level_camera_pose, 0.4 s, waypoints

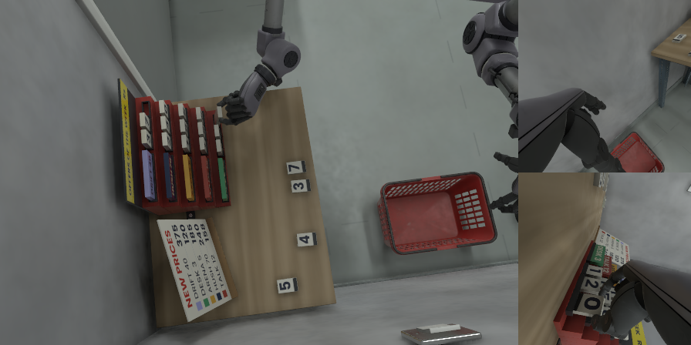R -104 1031 401, -92 35 -16, 9 -23 -97, 18, tips 16 23 124, 22 67 125, 5 44 66, -12 42 58, -28 40 53. L 549 915 186, -6 98 18, 3 -18 98, 96, tips 15 12 123, 26 -105 124, 5 -106 125, -16 -106 122, -40 -102 103. Base. Camera 1101, 0 98 22, 100 0 0
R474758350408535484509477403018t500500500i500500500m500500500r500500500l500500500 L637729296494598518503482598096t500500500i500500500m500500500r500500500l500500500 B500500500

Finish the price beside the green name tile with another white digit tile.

R473759349412545487508487401003t500506499i499495498m500500501l500500501
